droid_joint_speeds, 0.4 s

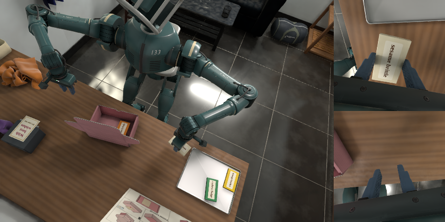R joints 124 66 -113 119 -75 91 -131, 380 -287 143, 0 -1 -100, 2 -100 1, 34. L joints 108 66 -105 110 -83 89 -69, 423 315 96, 1 1 -100, 93 -37 1, 55. Torso joints 253. Base. Camera 770 269 974, -49 -7 -87, -33 94 11

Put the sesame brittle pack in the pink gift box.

[-0.01, 0.00, -0.01, 0.00, -0.01, -0.01, 0.00, 0.69, 0.02, -0.58, 0.21, 0.22, 0.21, 0.01, 0.28, 0.57, 0.004, 0.000, 0.000, 0.000]
